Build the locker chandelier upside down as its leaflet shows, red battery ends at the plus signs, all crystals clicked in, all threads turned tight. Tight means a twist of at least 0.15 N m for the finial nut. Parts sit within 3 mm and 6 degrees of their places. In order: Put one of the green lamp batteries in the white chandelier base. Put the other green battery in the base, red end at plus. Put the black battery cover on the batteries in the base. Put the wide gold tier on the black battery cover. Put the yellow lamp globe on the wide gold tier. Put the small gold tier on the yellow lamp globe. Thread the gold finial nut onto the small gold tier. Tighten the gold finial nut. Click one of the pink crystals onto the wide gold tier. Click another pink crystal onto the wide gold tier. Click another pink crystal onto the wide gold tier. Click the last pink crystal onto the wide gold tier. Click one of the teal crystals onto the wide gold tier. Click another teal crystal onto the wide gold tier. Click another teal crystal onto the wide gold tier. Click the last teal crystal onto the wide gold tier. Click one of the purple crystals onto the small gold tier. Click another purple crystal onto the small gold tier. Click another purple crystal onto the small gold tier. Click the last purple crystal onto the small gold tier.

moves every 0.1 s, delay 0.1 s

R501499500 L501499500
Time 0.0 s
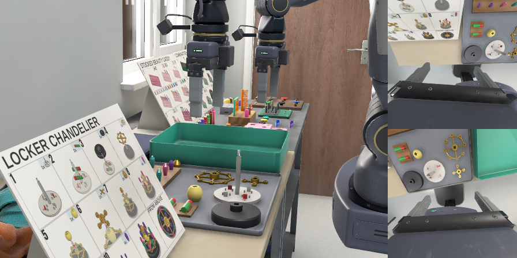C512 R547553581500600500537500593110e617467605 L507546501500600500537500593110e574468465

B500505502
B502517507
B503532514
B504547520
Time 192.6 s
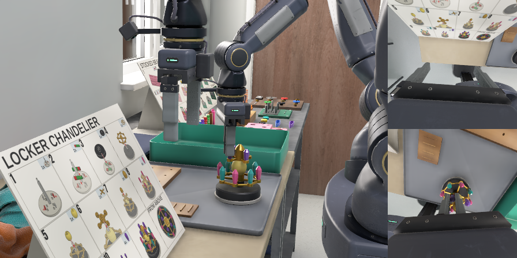C512 R523583560500600499488501599012e580475583 L496546457500600500527500596110e567468428

hold
R500496499
R500497499501500500500
hold
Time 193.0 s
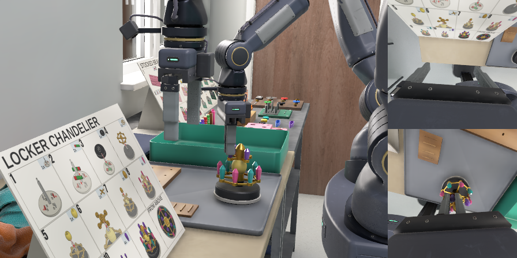C512 R523583560500600499488501599012e580475583 L496546457500600500527500596110e567468428

hold
R501500500
R501502500500500500510
R501502501500500500506
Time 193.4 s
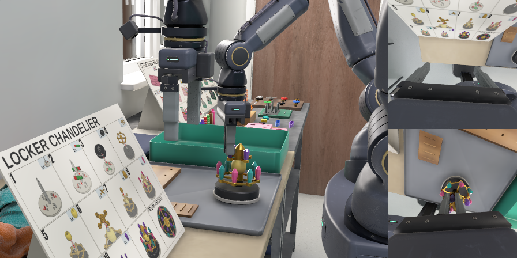C512 R523583560500600500488500599012e580475582 L496546457500600500527500596110e567468428

hold
R503501501
hold
hold
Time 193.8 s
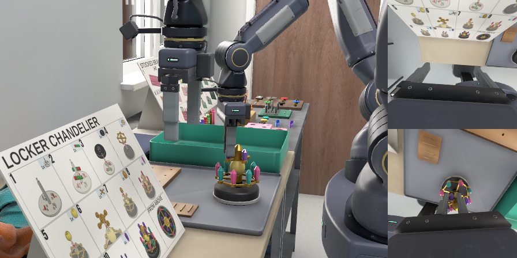C512 R523583560500600500488500599018e580475582 L496546457500600500527500596110e567468428

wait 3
R501492500
R499483500
R488478500
R474481501500500500505
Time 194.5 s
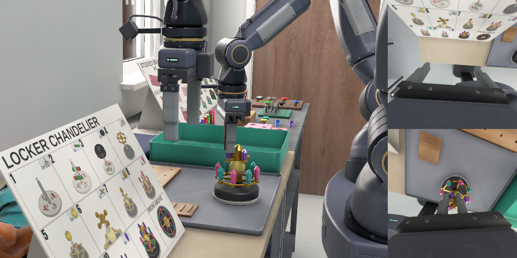C512 R523580560500600500488500599018e582474582 L496546457500600500527500596110e567468428

R460495501
R451511502
R446520503
R445521503
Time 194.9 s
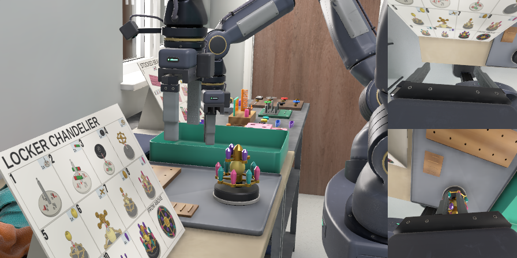C512 R508578560500600500488500599019e572479581 L496546457500600500527500596110e567468428

R446521502
R446521502500499501500
R446521503
R445521503e459547490
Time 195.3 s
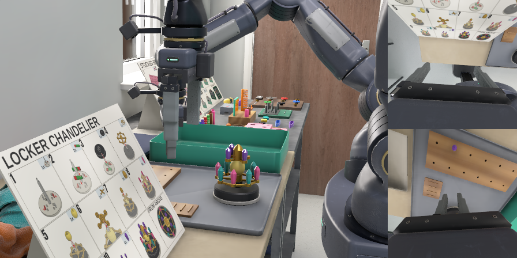C512 R485586561500600500488500599023e553492578 L496546457500600500527500596110e567468428

R447521503e461551487
R452521503e465552484
R470519502e476538488
R487518501
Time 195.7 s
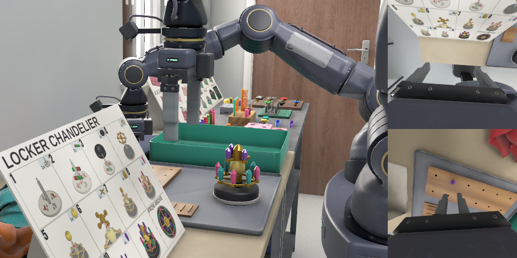C512 R464595561501600499487501599023e537512573 L496546457500600500527500596110e567468428

R497510501
hold
hold
R501500500
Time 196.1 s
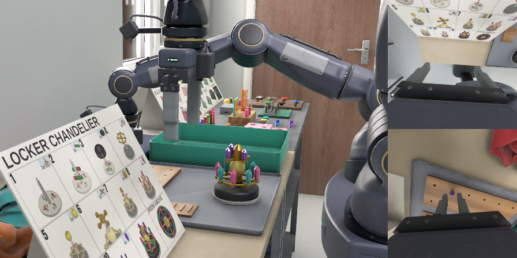C512 R460600561500600500487500599023e534518571 L496546457500600500527500596110e567468428

hold
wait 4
R501505501
R501511501
R502515501
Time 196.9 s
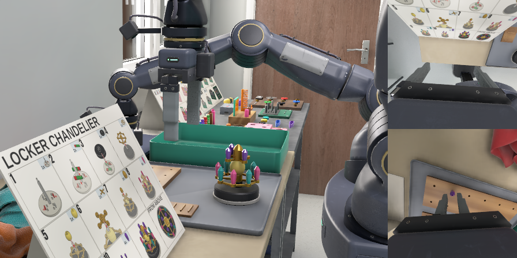C512 R460602561500600500487500599023e534518571 L496546457500600500527500596110e567468428

R501513500
R501508500
hold
hold
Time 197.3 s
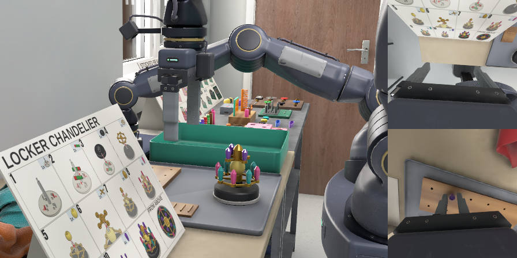C512 R460607561500600500487500599023e533521571 L496546457500600500527500596110e567468428

R501499500500500500477
hold
hold
hold
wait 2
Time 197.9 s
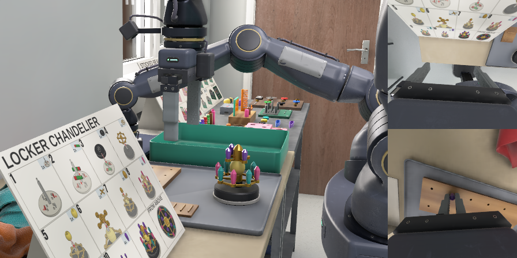C512 R460607561500600500487500599012e533521571 L496546457500600500527500596110e567468428

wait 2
R501491500
R504483500
R517476500
R532474501
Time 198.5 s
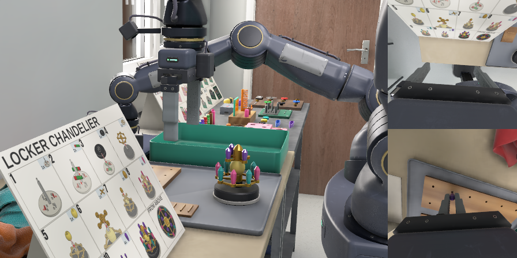C512 R461602561500600500487500599012e534519571 L496546457500600500527500596110e567468428

R544473503
R551474503
R553476503
R554476502
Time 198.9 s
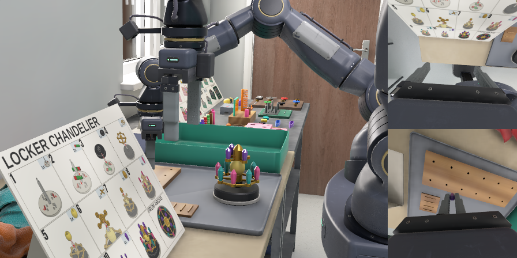C512 R478592562499600500487500599012e546501577 L496546457500600500527500596110e567468428

R553476502
R552476502
R552476502
R553477502500501499500
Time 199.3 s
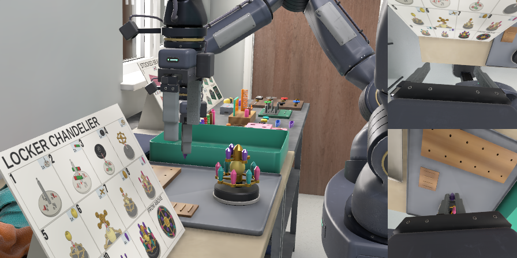C512 R500582564499600500487500599012e563485582 L496546457500600500527500596110e567468428

R552477502
R553476502
R553476502
R552481502
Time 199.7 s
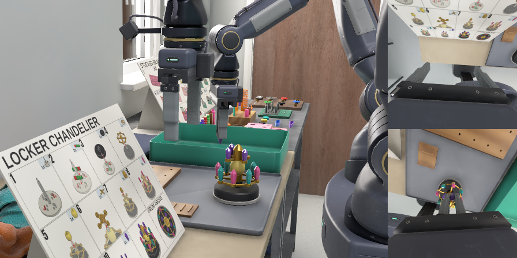C512 R521573566499600500488500599012e583474583 L496546457500600500527500596110e567468428

R539503502
R524524501
R512530500
R504522500
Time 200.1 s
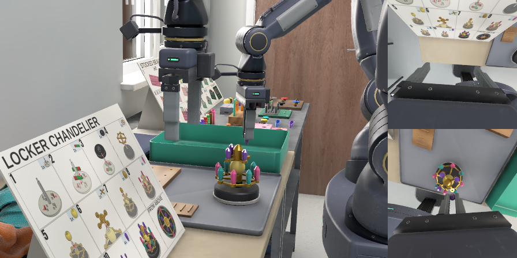C512 R535577567500600500488500599012e596470583 L496546457500600500527500596110e567468428

R501511500
R501503500
hold
hold
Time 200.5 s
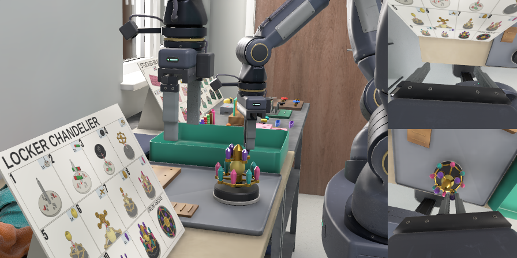C512 R536581567500600500488500599012e593471583 L496546457500600500527500596110e567468428

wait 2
R500502500
R500505500
R500506500
R501506500
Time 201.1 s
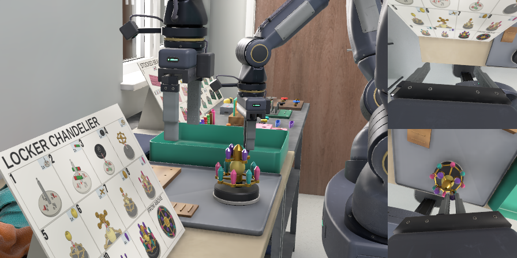C512 R535582567500600500488500599012e592472583 L496546457500600500527500596110e567468428

hold
hold
hold
R501502500
R501505500e496503504
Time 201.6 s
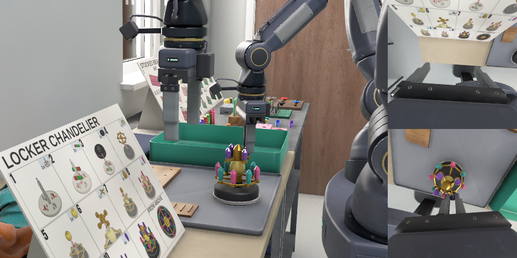C512 R535583567500600500488500599012e591472584 L496546457500600500527500596110e567468428

R501506500
R501508500
hold
hold
R501504500
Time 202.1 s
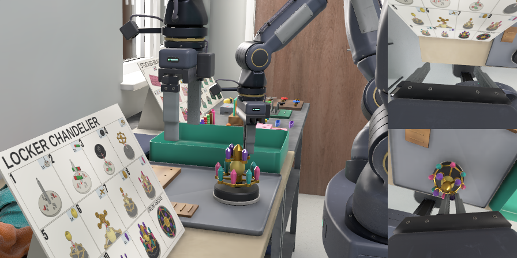C512 R535584567500600500488500599012e590472584 L497546457500600500527500596110e567468428

R501501500
R501498500
R501496500
hold
hold
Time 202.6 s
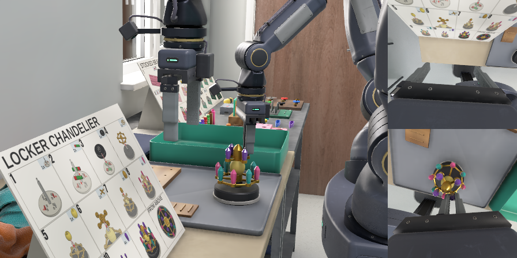C512 R535584567500600500488500599012e591472584 L496546457500600500527500596110e567468428

hold
hold
R501500500
R501501500500500501510
R501501499500500501506
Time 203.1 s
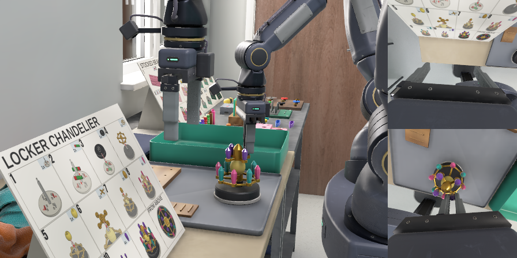C512 R535583567500600500488500599012e591472584 L496546457500600500527500596110e567468428

hold
hold
hold
R501500500
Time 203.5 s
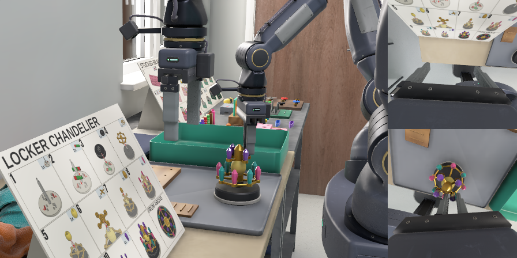C512 R535584567500600500488500599018e591472584 L496546457500600500527500596110e567468428

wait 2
R501493500
R501485500
R501472500
R502462499500501500540
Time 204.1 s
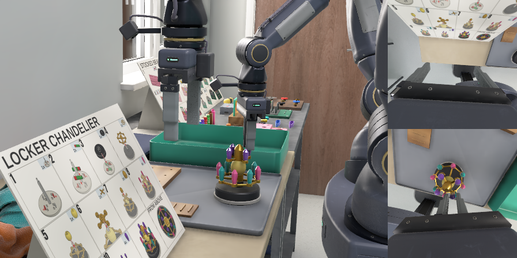C512 R535580567500600500488500599018e593472584 L496546457500600500527500596110e567468428

R504459496500506500540
R507463493500512499540
R509471490500516499540
R510478489500517500540
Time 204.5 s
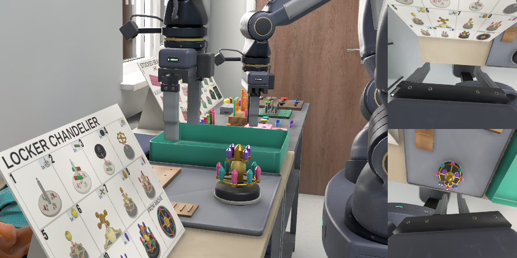C512 R537564565500600500499500600031e603469581 L496546457500600500527500596110e567468428

R510483489500517500540
R509486491499516500540
R507490493499512500540
R504494496500508500529
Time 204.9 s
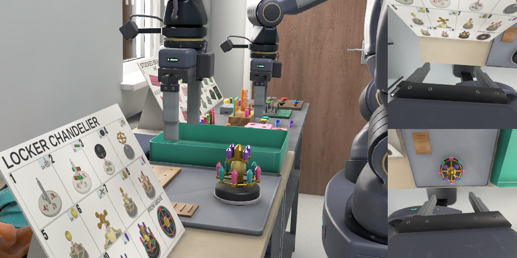C512 R541558561500600500522500598088e610468580 L496546457500600500527500596110e567468428

R503497497
hold
hold
hold
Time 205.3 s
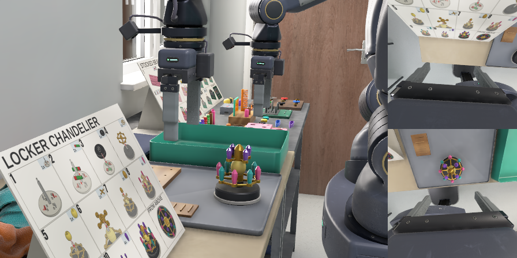C512 R541557560500600500527500596110e611468579 L496546457500600500527500596110e567468428

hold
hold
hold
hold
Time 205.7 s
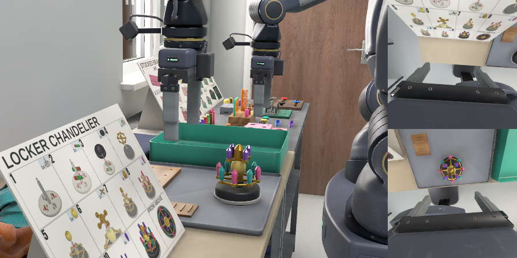C512 R541557560500600500527500596110e611468579 L496546457500600500527500596110e567468428

hold
hold
hold
hold
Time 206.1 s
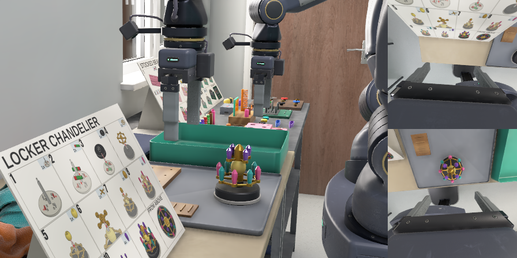C512 R541557560500600500527500596110e611468579 L496546457500600500527500596110e567468428

done
